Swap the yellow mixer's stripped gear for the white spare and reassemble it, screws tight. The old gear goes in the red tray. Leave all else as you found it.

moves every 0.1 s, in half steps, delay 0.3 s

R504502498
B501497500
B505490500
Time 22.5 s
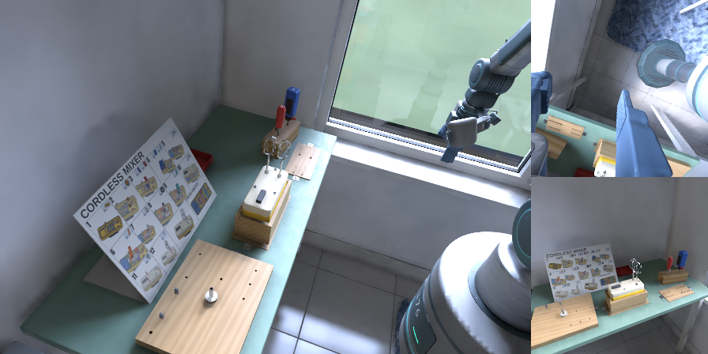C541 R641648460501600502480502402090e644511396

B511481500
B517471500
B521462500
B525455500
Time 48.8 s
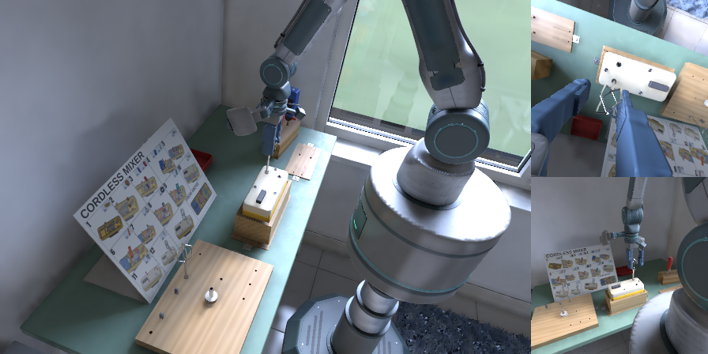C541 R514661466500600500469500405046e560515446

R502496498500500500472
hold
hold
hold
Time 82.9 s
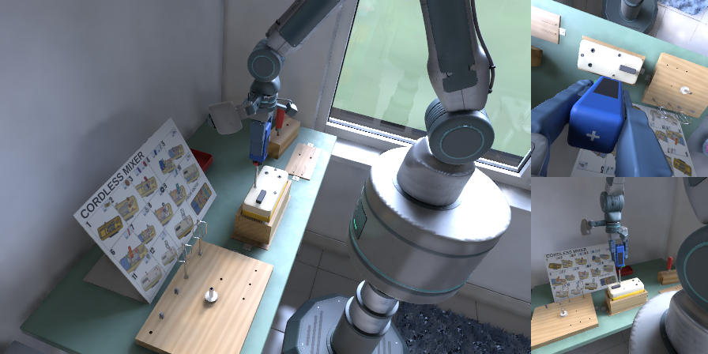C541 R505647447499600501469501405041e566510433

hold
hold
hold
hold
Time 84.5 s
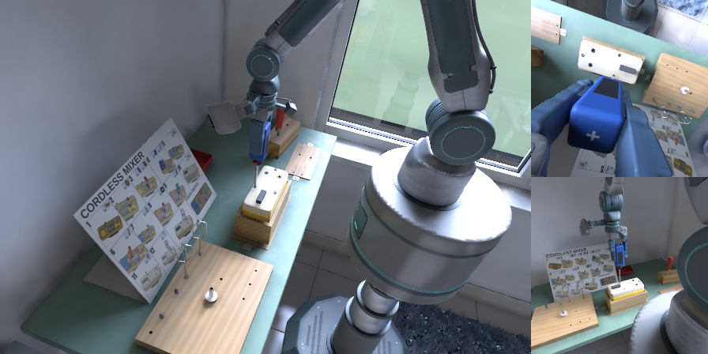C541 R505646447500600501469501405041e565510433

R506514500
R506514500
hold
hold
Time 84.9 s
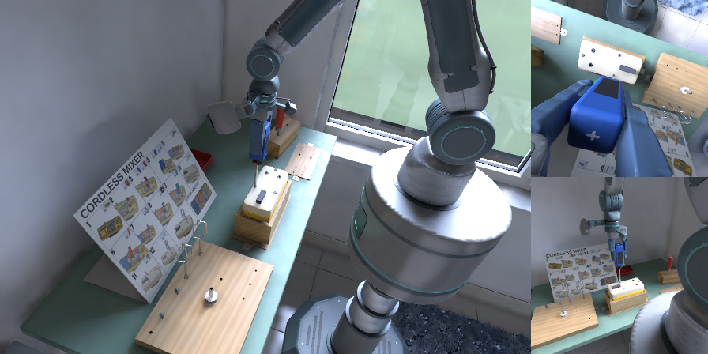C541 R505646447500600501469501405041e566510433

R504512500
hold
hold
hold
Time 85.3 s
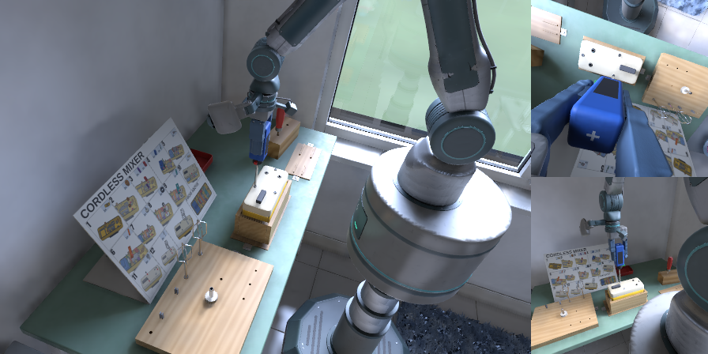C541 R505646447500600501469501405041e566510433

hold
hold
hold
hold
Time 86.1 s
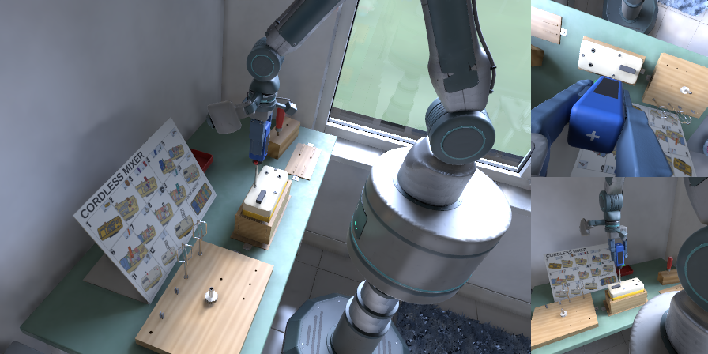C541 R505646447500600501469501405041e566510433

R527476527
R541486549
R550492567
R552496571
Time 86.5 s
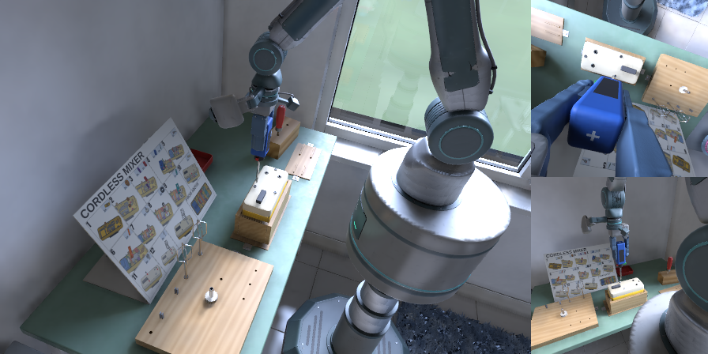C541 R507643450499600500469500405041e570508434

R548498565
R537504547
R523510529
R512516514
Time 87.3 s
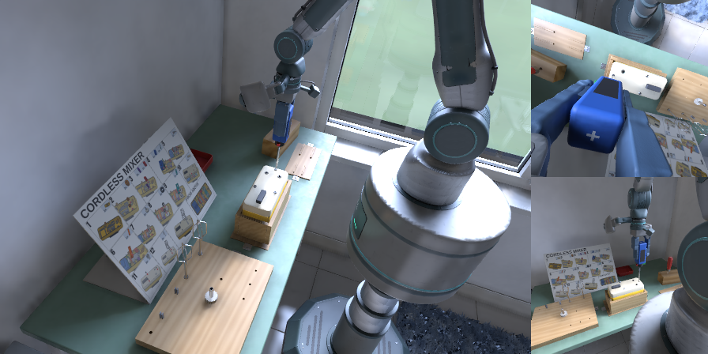C541 R521647469500600500469500405041e574507442

hold
hold
hold
hold
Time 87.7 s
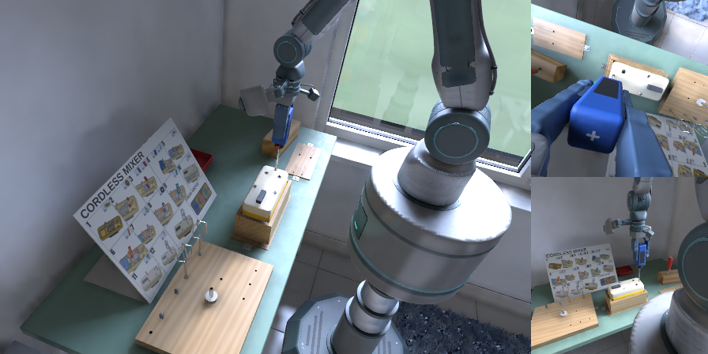C541 R521647469499600501469501405041e573507443

hold
hold
hold
hold
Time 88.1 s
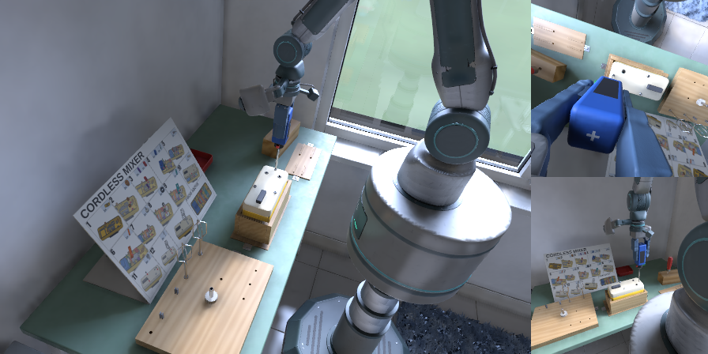C541 R520647469499600501469501405041e573507443

hold
hold
hold
hold
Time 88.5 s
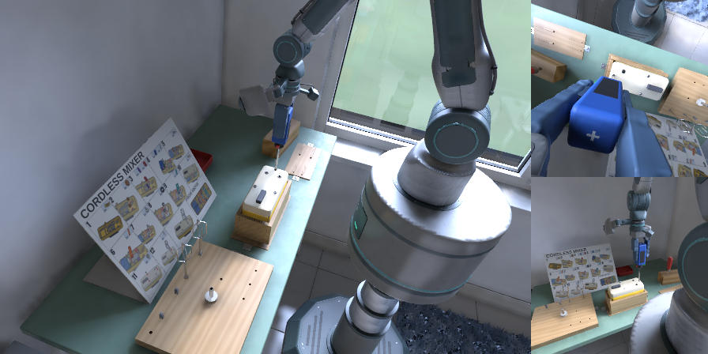C541 R520647469500600501469501405041e573507443

R504512498
hold
hold
R504512500
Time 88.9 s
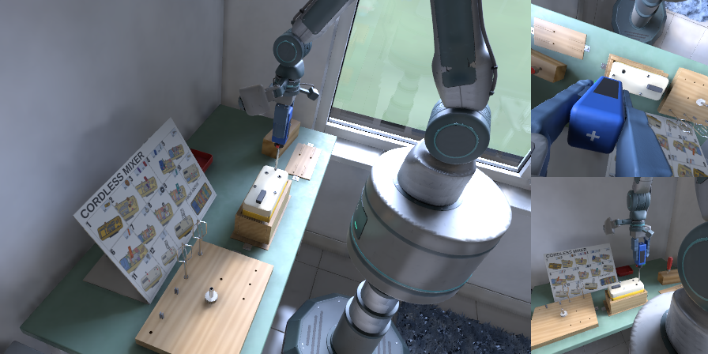C541 R520647469500600501469501405041e574507442

hold
hold
hold
R504512498
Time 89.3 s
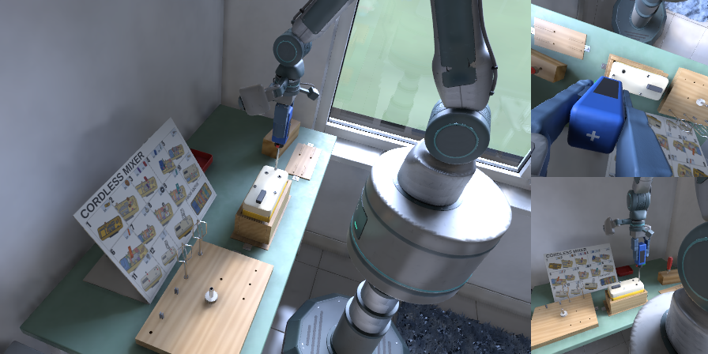C541 R520646469500600501469501405041e574507442

hold
hold
hold
hold
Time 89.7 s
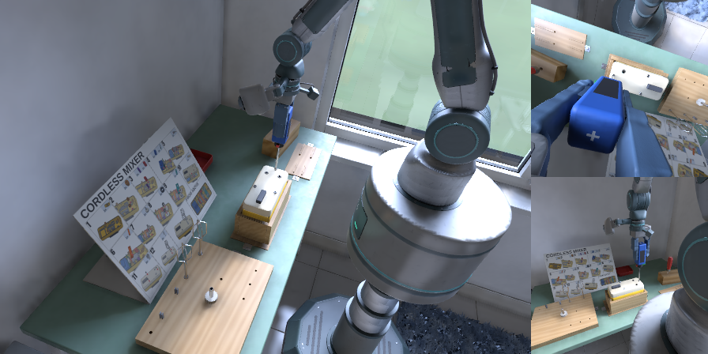C541 R520646469500600502469501405041e574507442

hold
hold
hold
hold
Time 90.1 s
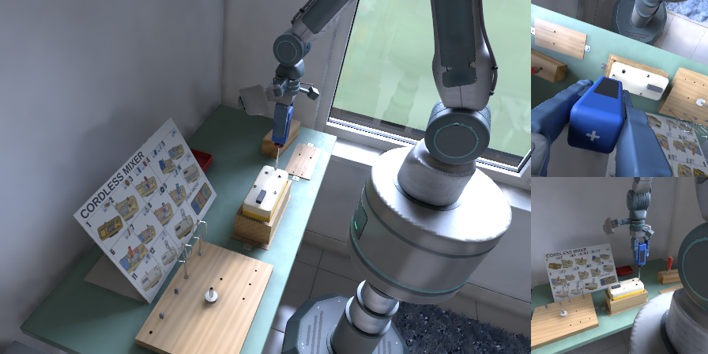C541 R520646469500600502469501405041e574507442

hold
hold
hold
R504492498
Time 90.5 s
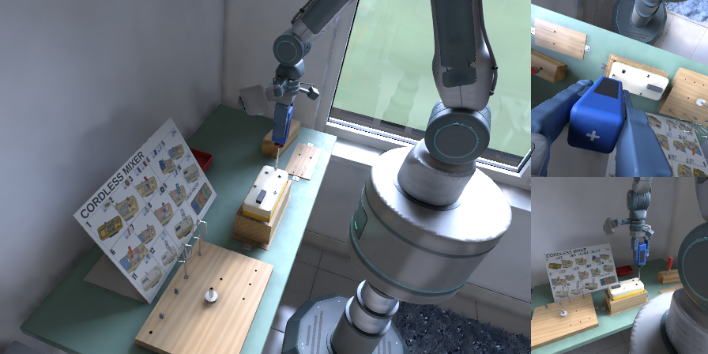C541 R520646469500600502469501405041e574507442

R504472502
R508452516500494500500
R513442532500486500500
R515454554500476500500
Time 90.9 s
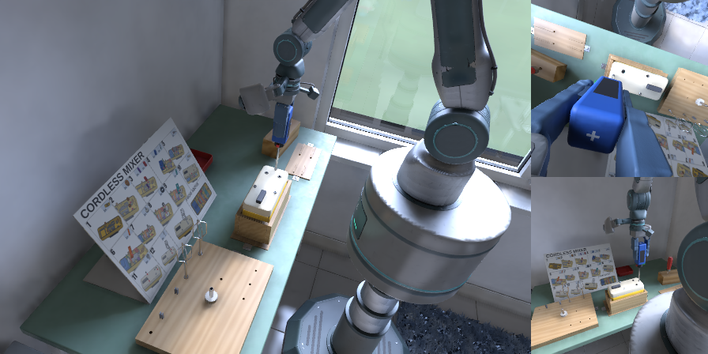C541 R520644469500600501469501405041e576506442

R516472570500468500500
R518482578500464500500
R520482580502464498500
R522482580502464500500
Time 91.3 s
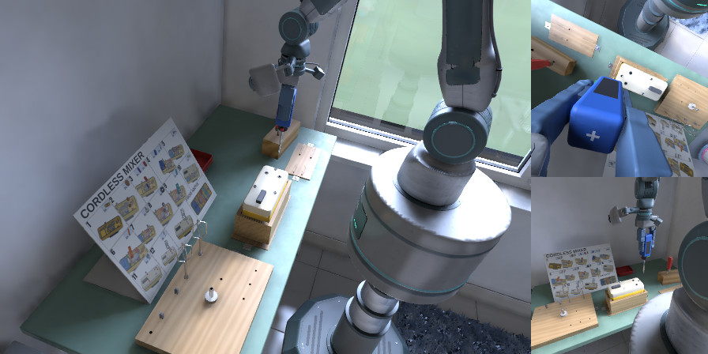C541 R523636480499600500486500401041e582505443

R522482580502464500500
R522480580502464500500
R520480580502464498500
R520480580502464500500
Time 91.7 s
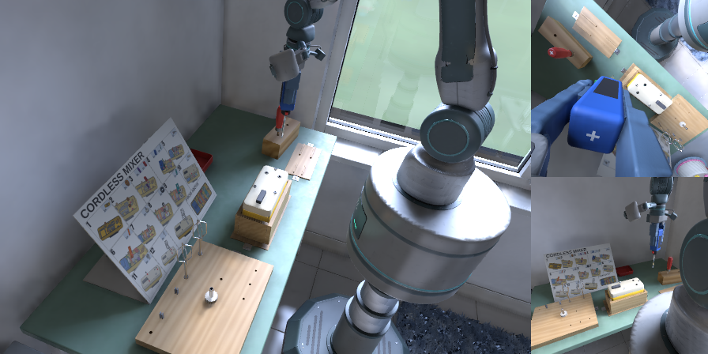C541 R527632498499600499513500401041e583506450

R520480578502464500500
R522480578502464500500
R520480580504462500500
R520484580502462500500
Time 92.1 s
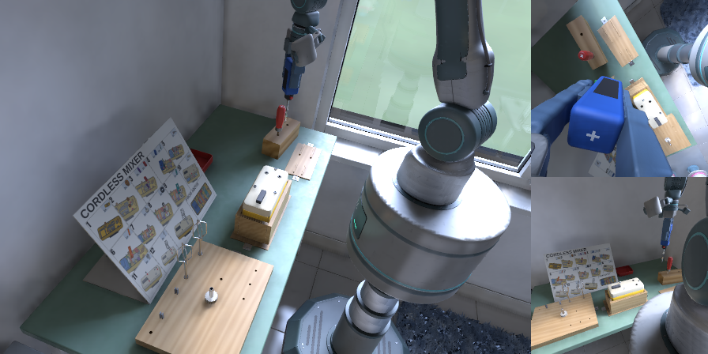C541 R532629516499600499540499408041e583508458

R520488578502464500500
R520492572502468500500
R517496562502472500500
R513504548502478500500
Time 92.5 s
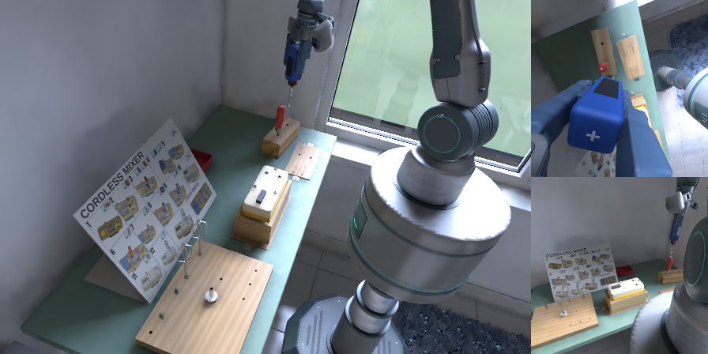C541 R536626534499600499564500423041e583512467

R511516538502482500500
R511538536502482500500
R511560542502480502500
R513576548502478502500
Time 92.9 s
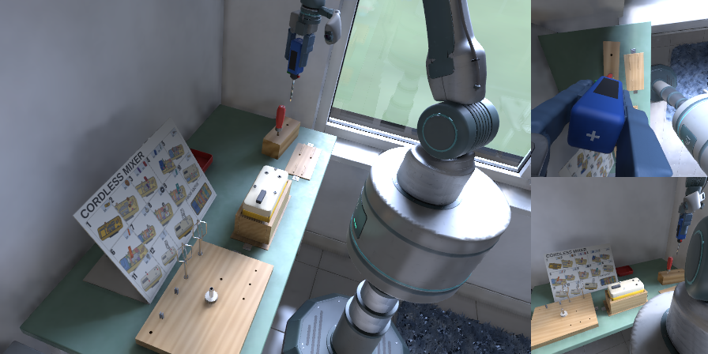C541 R539628546500600499577500436041e582517475

R513580548502478500500
R513572540502482500500
R509560528502486500500
R506540514502492502500
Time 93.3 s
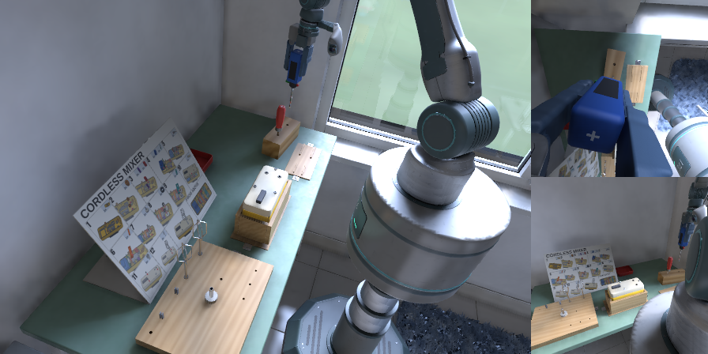C541 R541644556500600499586500449041e579527486

R504524504
R504508498
hold
hold
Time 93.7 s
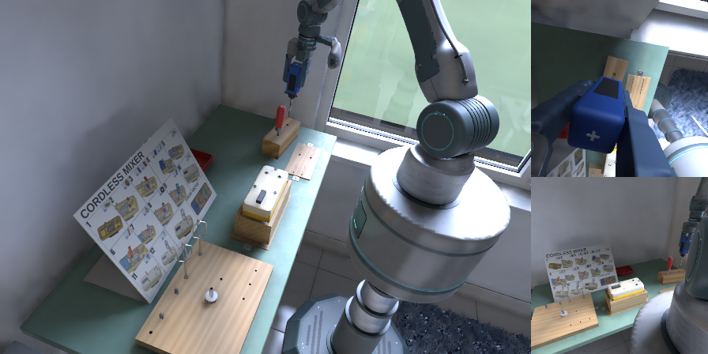C541 R542655561499600500590501455041e578534492

hold
hold
R500494496
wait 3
R502494498
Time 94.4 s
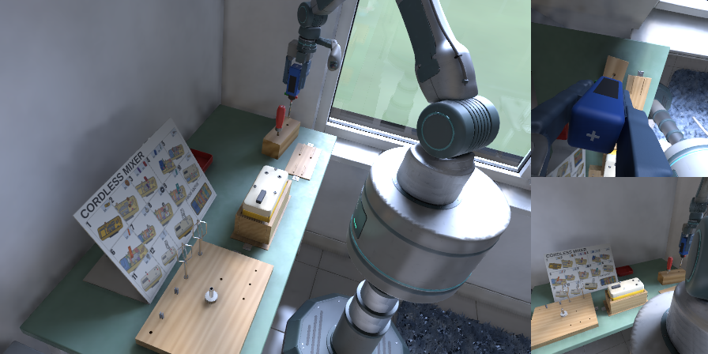C541 R542656561499600500589501455041e578534492

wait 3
R502498496
R502502496
R502506498
R502506498
R502506498
R502506496
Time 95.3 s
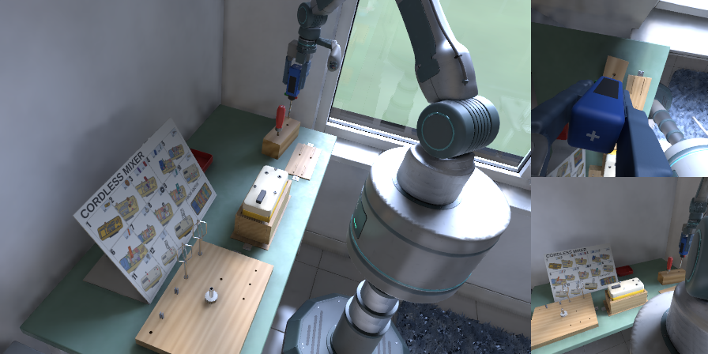C541 R542657560499600500589501455041e578534493

R502506496
R502506498
R502506498
R502506498
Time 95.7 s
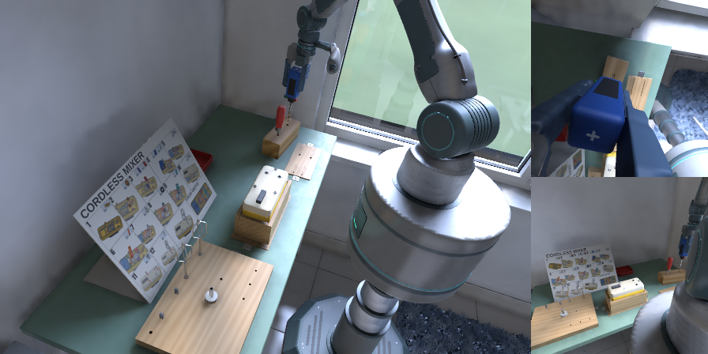C541 R542659560499600500589501455041e577535494

R502506498
R502506498
R502506498
R502506498
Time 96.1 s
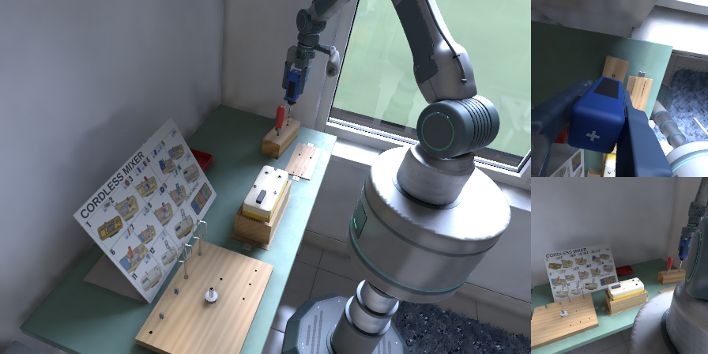C541 R542662560499600500589501455041e577537495

hold
hold
hold
R502508498
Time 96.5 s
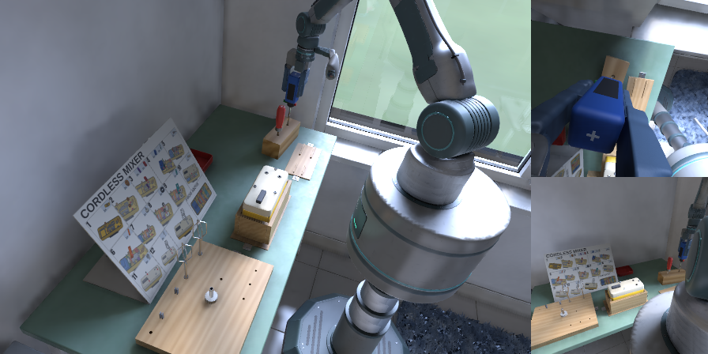C541 R542664561499600500589501455041e576538495

R502524498
R502540498
R500562498
R500578498
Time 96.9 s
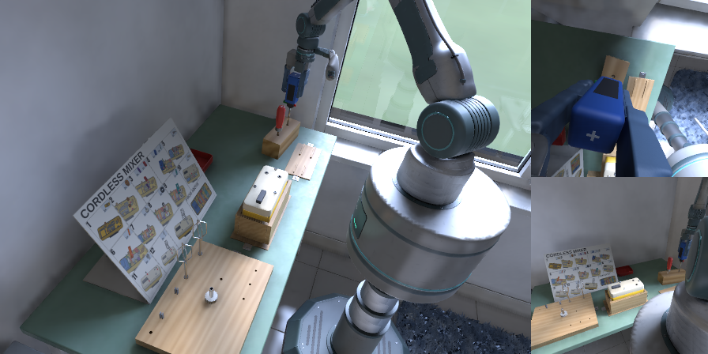C541 R542665561499600499589501455041e576539496

R498584498
R500528498
R502500496
R504496496
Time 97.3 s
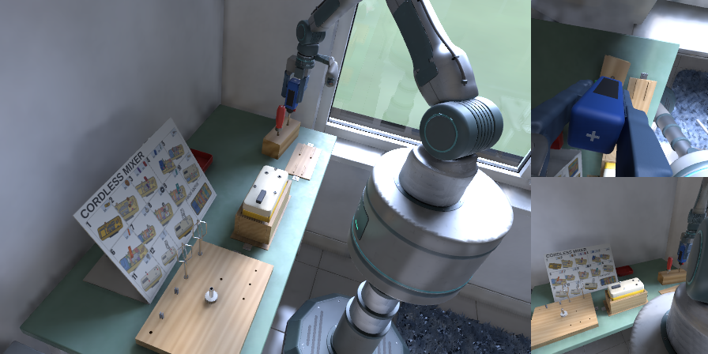C541 R542676560499600499589500455041e574546500

R502496498500500500500
R502498498
hold
R502494498
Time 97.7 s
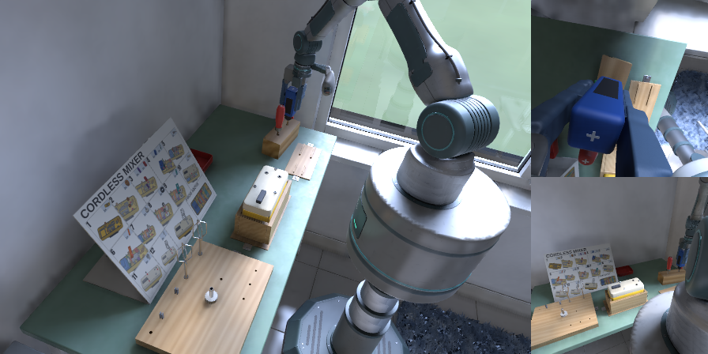C541 R542678560499600500589501455041e574546500

hold
hold
hold
R502498496500500500517
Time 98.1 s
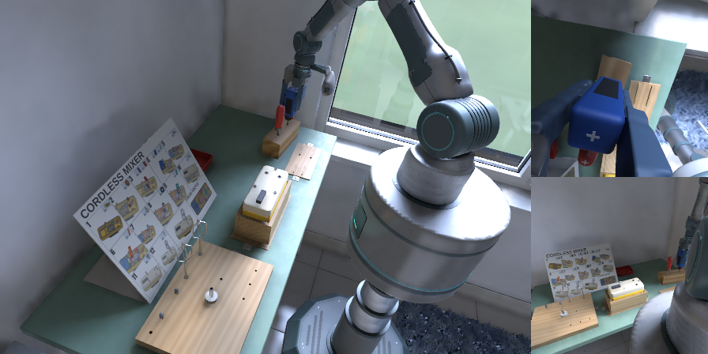C541 R542678561499600500589500455041e574546500

hold
hold
hold
hold
R504498498
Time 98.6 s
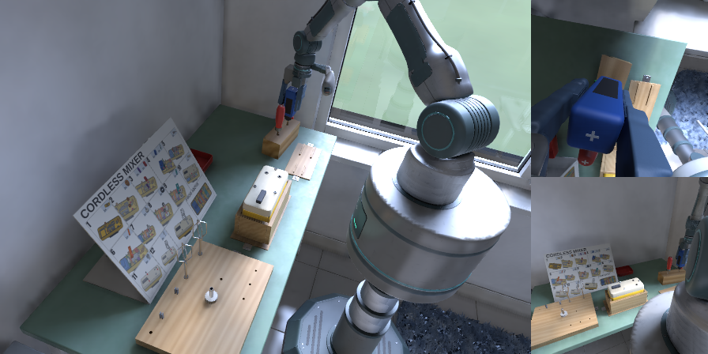C541 R542678560499600499589500455058e574546500

R508498496
hold
hold
hold
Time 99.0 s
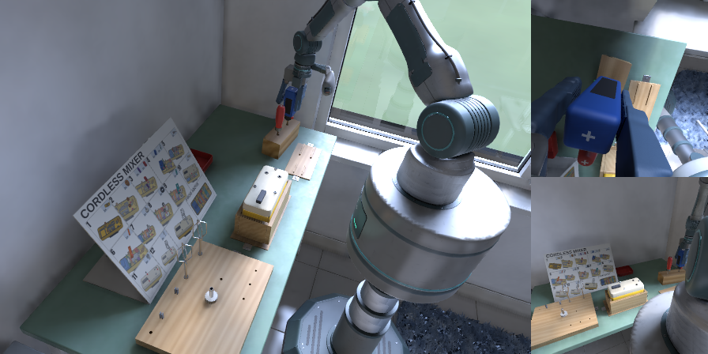C541 R543678560499600499589500455058e574546501

R502478496
R502454496
R502426498
R500408498
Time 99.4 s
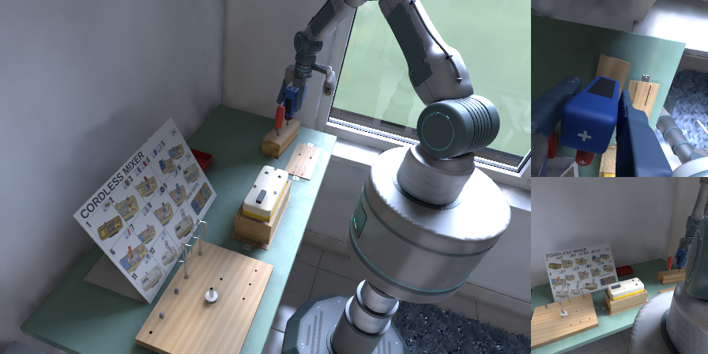C541 R543677560499600499589500455058e574545500

R500406496
R500418490500502500504
R493446468500510500500
R487474444498518500500
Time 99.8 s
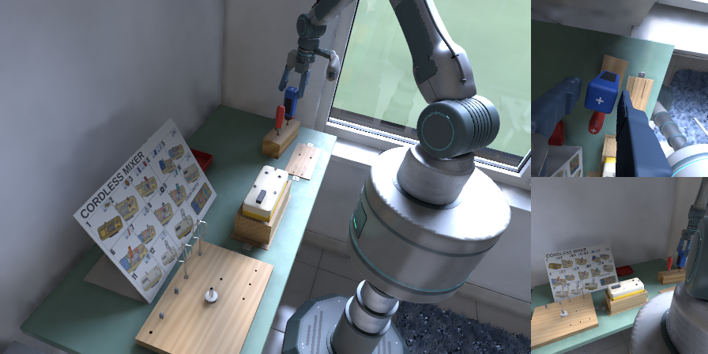C541 R543660560499600500589501455058e577535494

R480498418498526498500
R476508405498530498500
R476514397498532498500
R476514397498532500500
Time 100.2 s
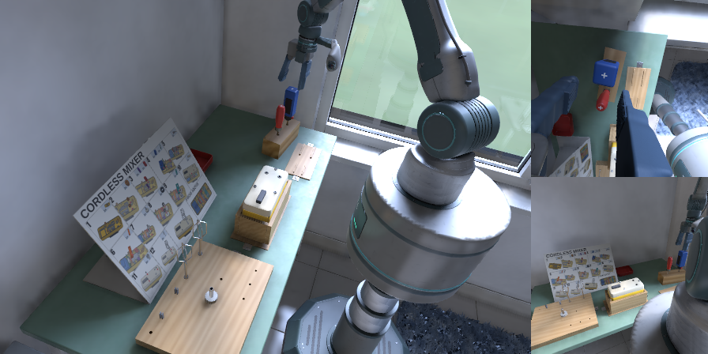C541 R540653549500600499583500444062e577528486

R476514397498532500500
R476514397496534500500
R476514397496534500500
R476514399498532500500
